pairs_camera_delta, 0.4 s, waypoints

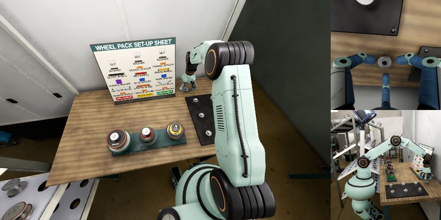R 159 -165 849, 0 54 84, -96 -24 14, 47, tips 0 -32 133, 27 16 133, -27 16 132. Base. Head -10 58. Camera 1517, 0 -53 -85

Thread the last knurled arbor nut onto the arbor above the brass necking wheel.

position x=+2 y=-4 z=+13 rotation rx=+0.5 ry=-1.3 rz=-2.1 grip=+1 thumb thumb_x=+0 thumb_y=-1 thumb_z=+0 index index_x=+0 index_y=+0 index_z=+0 middle middle_x=+0 middle_y=+0 middle_z=+1 | base forward=+0 left=+0 turn_left=+0.0 | head pan=-0.2 tilt=-0.1
